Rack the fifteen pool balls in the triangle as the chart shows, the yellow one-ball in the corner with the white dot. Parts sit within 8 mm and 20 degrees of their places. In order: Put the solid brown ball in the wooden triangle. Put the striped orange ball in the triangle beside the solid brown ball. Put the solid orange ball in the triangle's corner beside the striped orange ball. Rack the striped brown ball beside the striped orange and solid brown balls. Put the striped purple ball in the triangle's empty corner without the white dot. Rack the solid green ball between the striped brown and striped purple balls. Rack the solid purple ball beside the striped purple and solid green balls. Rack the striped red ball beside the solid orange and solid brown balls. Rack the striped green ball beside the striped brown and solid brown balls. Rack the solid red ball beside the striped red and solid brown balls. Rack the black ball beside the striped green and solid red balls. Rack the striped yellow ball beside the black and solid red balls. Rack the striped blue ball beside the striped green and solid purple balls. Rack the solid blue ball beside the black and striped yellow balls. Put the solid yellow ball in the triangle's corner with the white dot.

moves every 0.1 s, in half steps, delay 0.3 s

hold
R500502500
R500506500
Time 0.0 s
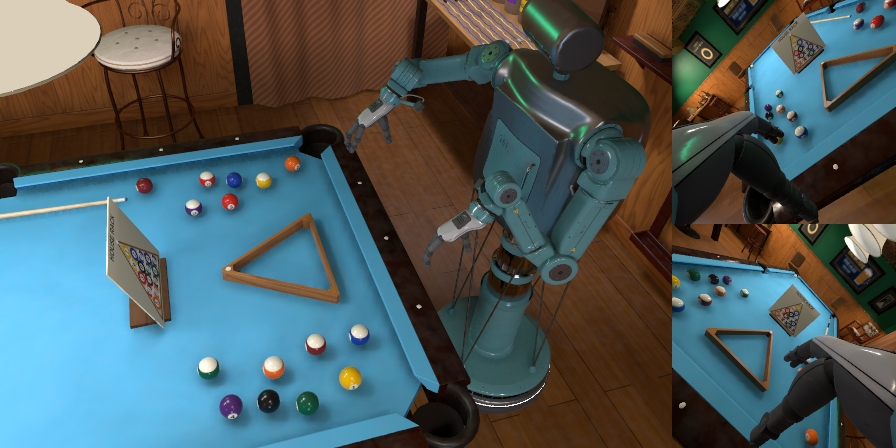C543 R531745594500600500406500466096t515488623i521606624m504606625e567730667 L576764504500600500594500534096t515512623i521394624m504394625e645771504

R500508500e498508499 Le490508499
R500510500e496512499
R500510500e497512500 Le486512517
R500506500e500508500 Le490508531
hold
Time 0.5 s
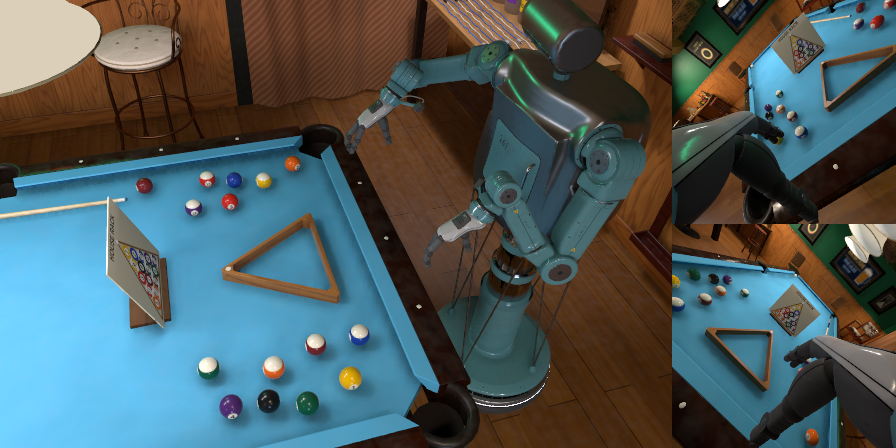C543 R531747594500600500406500466096t515488623i521606624m504606625e566731667 L577765504500600500594500534096t515512623i521394624m504394625e644772504

hold
hold
hold
hold
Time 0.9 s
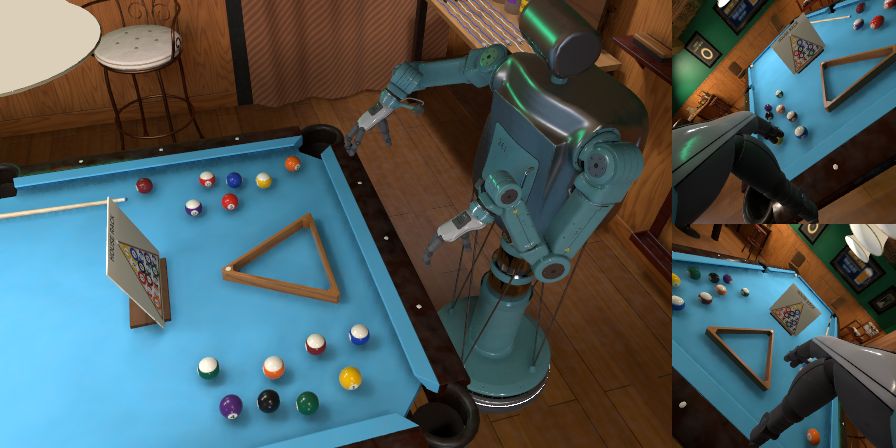C543 R531748594500600500406500466096t515488623i521606624m504606625e566732667 L577764504500600500594500534096t515512623i521394624m504394625e642773508

B500498502
B500491508
B501481516
B501471525
B501463533
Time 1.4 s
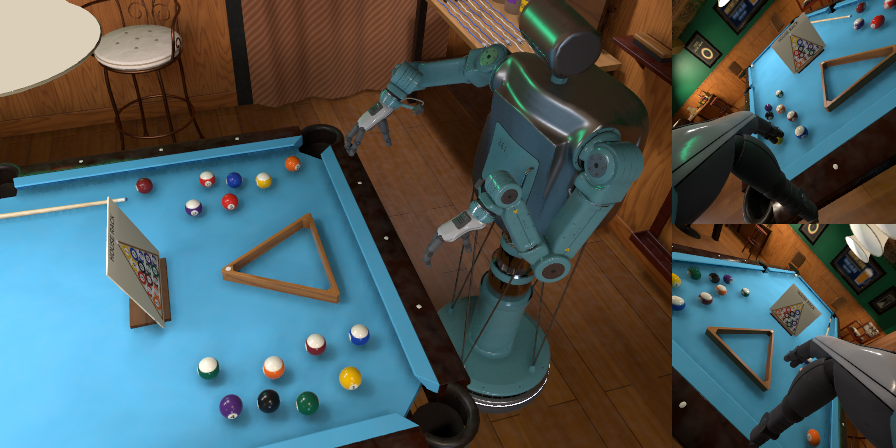C543 R531748594500600500406500465096t515488623i521606624m504606625e565732668 L577764504500600500594500535096t515512623i521394624m504394625e643773509

B502455539
B503448545
B503442550
B504438554
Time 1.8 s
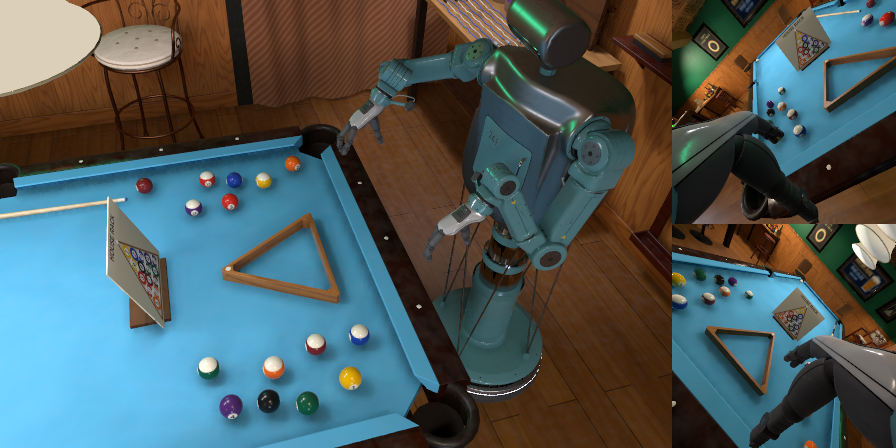C543 R523748597500600500410500456096t515488623i521606624m504606625e550732673 L578764512500600500590500544096t515512623i521394624m504394625e643773523

B504435557
B505434558
B505434558
B504435557
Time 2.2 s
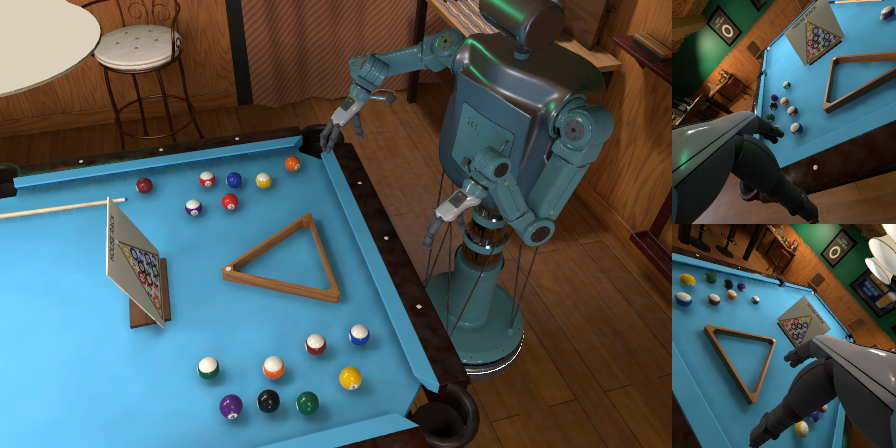C543 R509748600500600500419500442096t515488623i521606624m504606625e523732680 L577764525500600500581500558096t515512623i521394624m504394625e639773547

B504438555
B504442551
B503448546
B502455540
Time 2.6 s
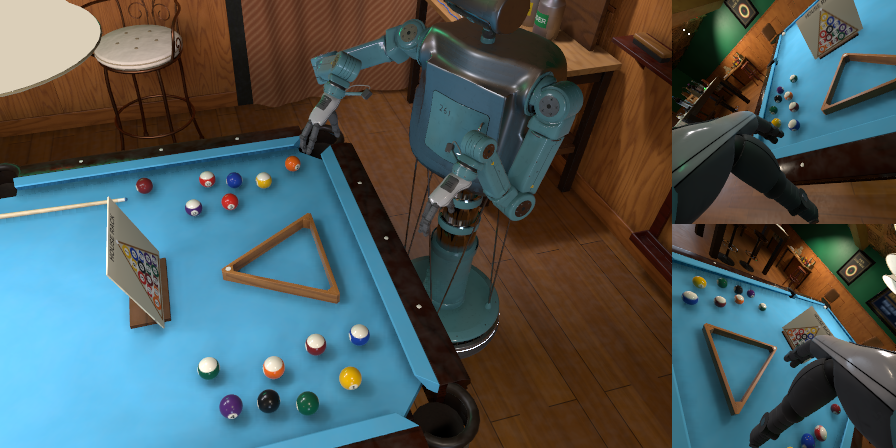C543 R493748601500600500430500428096t515488623i521606624m504606625e493732681 L574764539500600500570500572096t515512623i521394624m504394625e631773571

B502462533
B501471526
B500480518
B500490509
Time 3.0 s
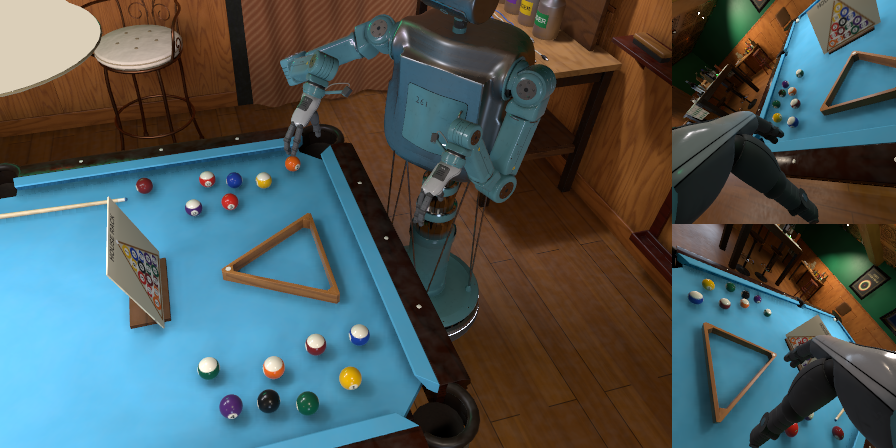C543 R482748599500600500440500420096t515488623i521606624m504606625e472732679 L570764548500600500560500580096t515512623i521394624m504394625e623773587

hold
B500500500
B500499501
B500497502
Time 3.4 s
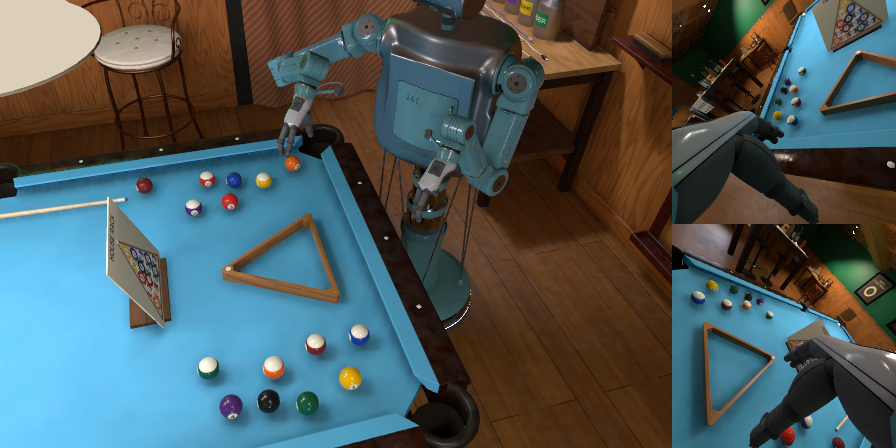C543 R480748598500600500443500418096t515488623i521606624m504606625e467732678 L569764551500600500557500582096t515512623i521394624m504394625e621773592

B500495503
B500495504
B500495505
B500494506
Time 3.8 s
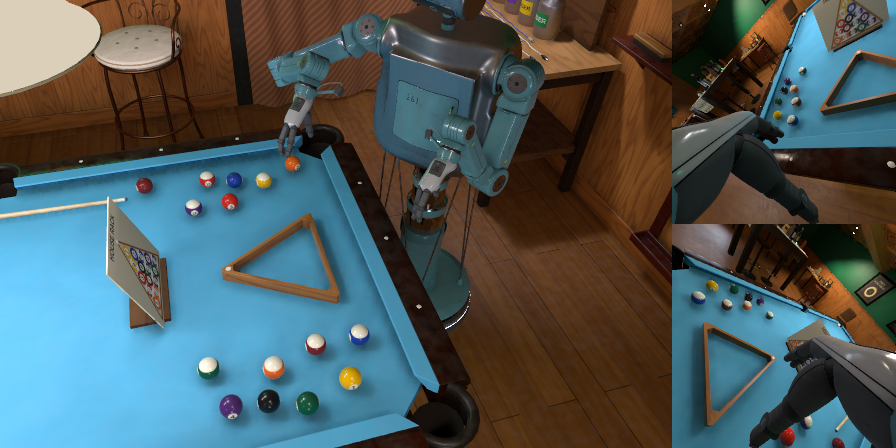C543 R479748598500600500443500418096t515488623i521606624m504606625e466732678 L568764551500600500557500582096t515512623i521394624m504394625e620773592

B500493506
B500492506
B500491507
B500491508
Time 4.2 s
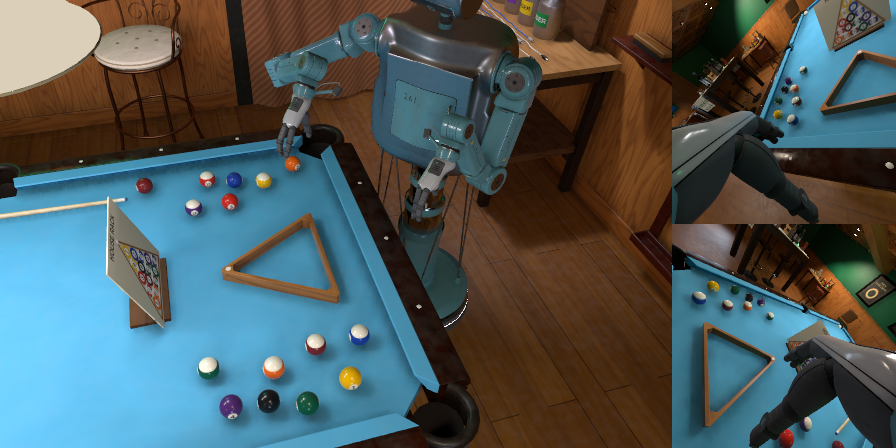C543 R478748598500600500445500417096t515488623i521606624m504606625e463732677 L568764552500600500555500583096t515512623i521394624m504394625e619773594

B500491508
B501491508
B501490509
B500490509
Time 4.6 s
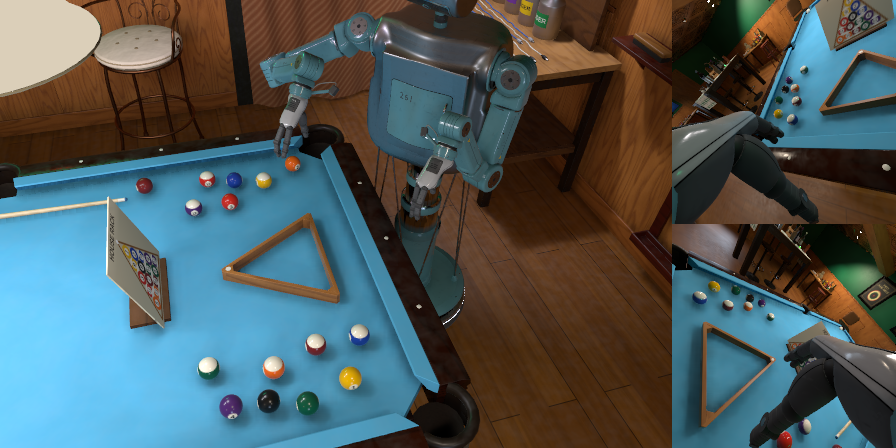C543 R476748597500600500446500416096t515488623i521606624m504606625e459732677 L567764554500600500553500585096t515512623i521394624m504394625e617773597

B500490509
B500490509
B500489509
B500489509
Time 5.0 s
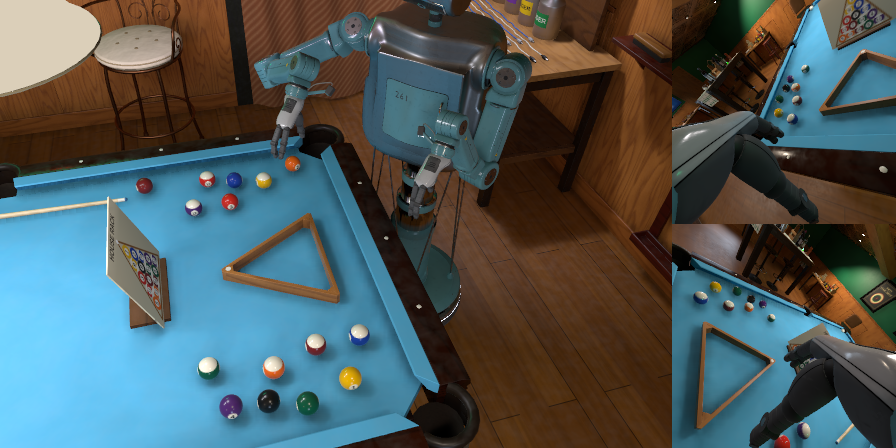C543 R474748597500600500449500414096t515488623i521606624m504606625e455732675 L566764556500600500551500586096t515512623i521394624m504394625e615773600

B500490509
B500490509
B501490509
B501491508
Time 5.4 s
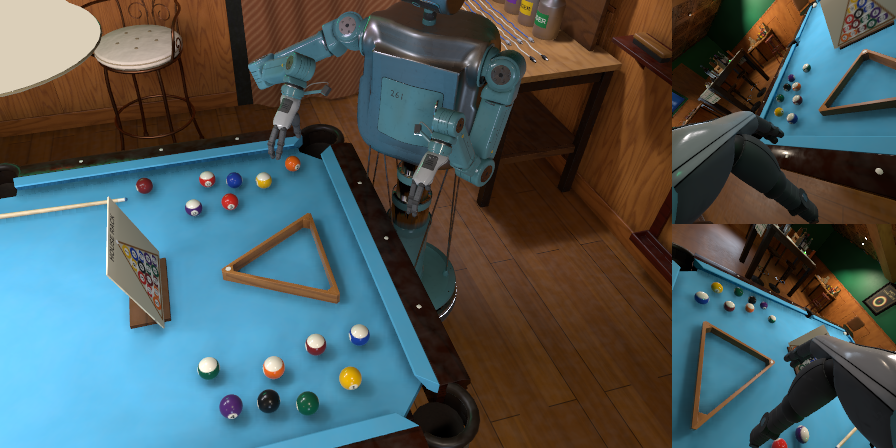C543 R471748596500600500451500413096t515488623i521606624m504606625e450732674 L565764558500600500549500587096t515512623i521394624m504394625e612773604

B500491508
B500491508
B500492507
B500493506
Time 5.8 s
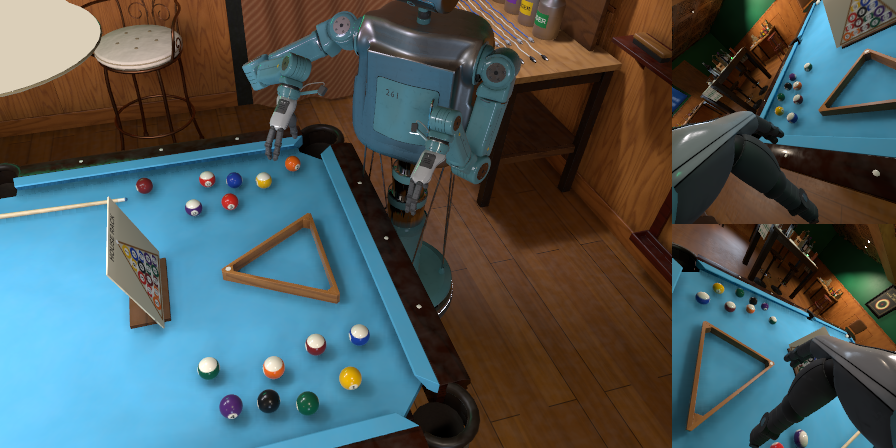C543 R469748595500600500454500411096t515488623i521606624m504606625e446732673 L563764559500600500546500589096t515512623i521394624m504394625e610773607

B500494505
B500494505
B500495505
B500496504
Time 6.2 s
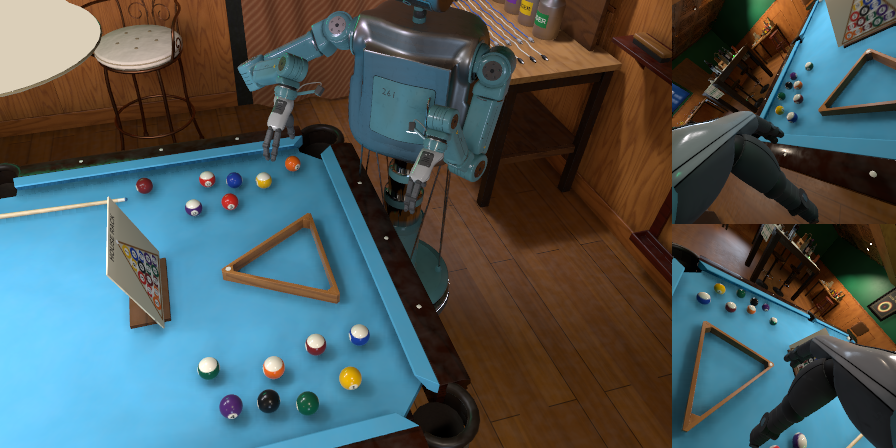C543 R468748595500600500455500411096t515488623i521606624m504606625e443732672 L563764560500600500545500590096t515512623i521394624m504394625e608773609

B500497503
B500497502
hold
hold
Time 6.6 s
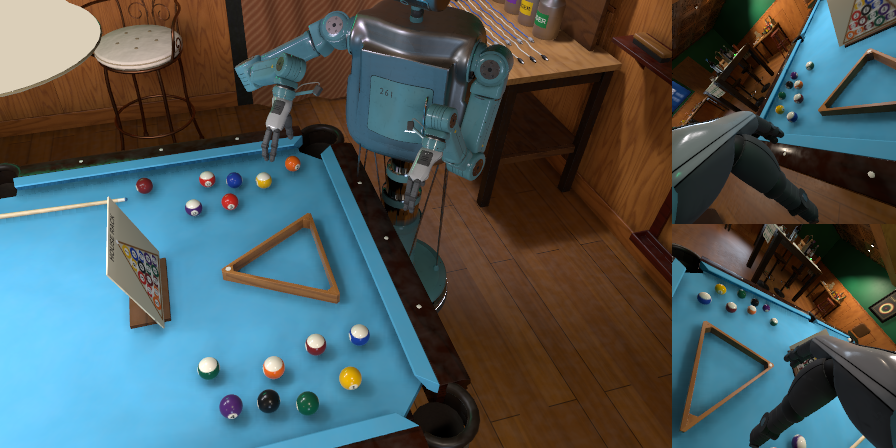C543 R467748594500600500457500410096t515488623i521606624m504606625e441732671 L562764561500600500543500590096t515512623i521394624m504394625e607773610

hold
hold
hold
hold
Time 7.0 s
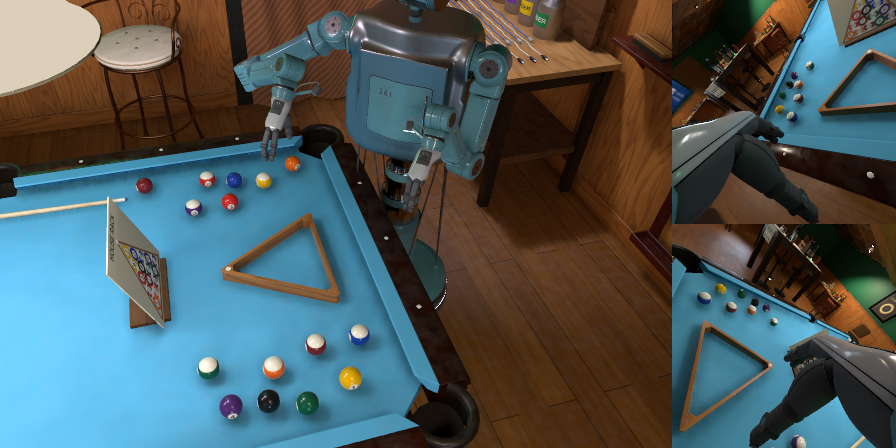C543 R466748594500600500457500410096t515488623i521606624m504606625e441732671 L562764561500600500543500590096t515512623i521394624m504394625e607773610

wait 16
B499497501
B499496502
hold
hold
hold
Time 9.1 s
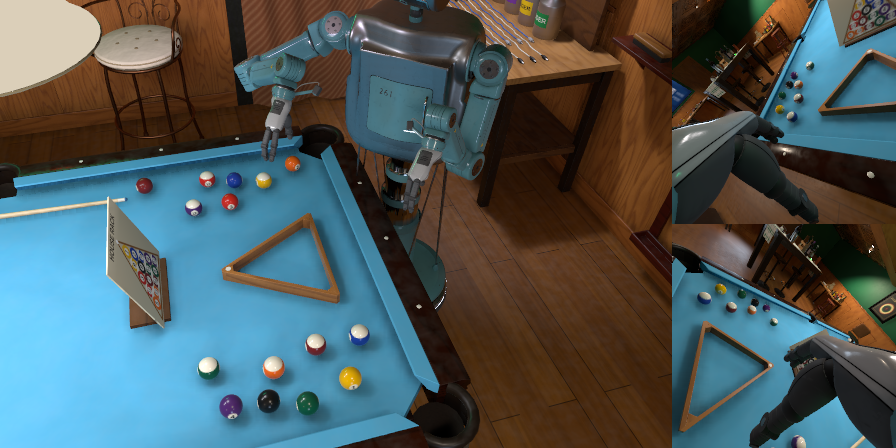C543 R466748594500600500457500410096t515488623i521606624m504606625e440732671 L562764562500600500543500590096t515512623i521394624m504394625e606773611

hold
hold
hold
hold
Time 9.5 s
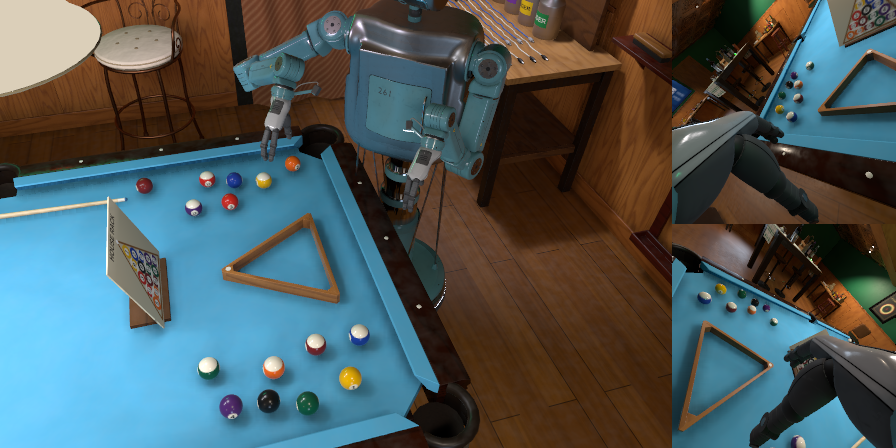C543 R466748594500600500457500410096t515488623i521606624m504606625e440732671 L562764562500600500543500590096t515512623i521394624m504394625e606773611

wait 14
R497506497503498500500
R491518492507492498500
R484536484511486496500e496494507
R473554480514482496500e494490510
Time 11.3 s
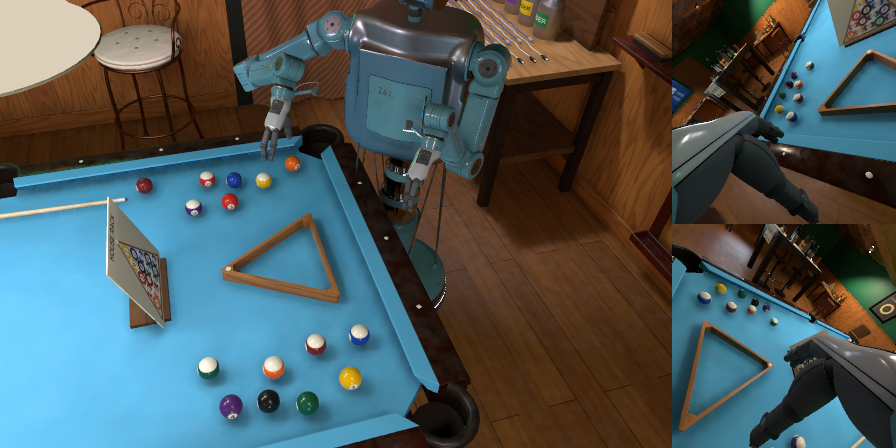C543 R466748594500600500457500410096t515488623i521606624m504606625e440732671 L562764562500600500543500590096t515512623i521394624m504394625e606773611

R460568479516478493500e493488515
R446582481515476492500e494490516
R432588485511478491500e493488518
R420592493506482492500e493488518
